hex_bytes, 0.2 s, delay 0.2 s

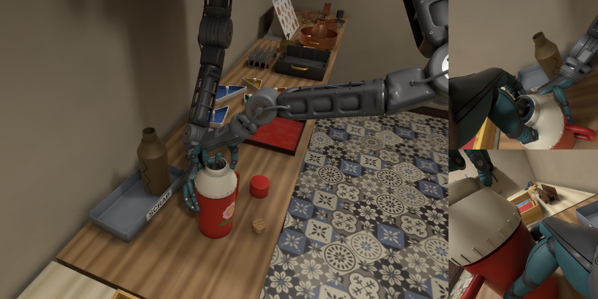R -24 695 629, 63 48 -61, -70 -1 -72, 96, tips 16 -14 122, 21 103 125, 4 100 126, -12 96 122. L -6 550 619, 0 100 0, 100 0 -7, 70, tips 15 -4 124, 23 -89 125, 6 -89 125, -10 -41 66. Base. Camera 802, 2 63 78, 100 -3 0

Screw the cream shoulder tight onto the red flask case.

8008008008008008001CC8008008008008008008008008008008008008047F47FE7F97FF2C7469800800800800800800800800800800800800800800800
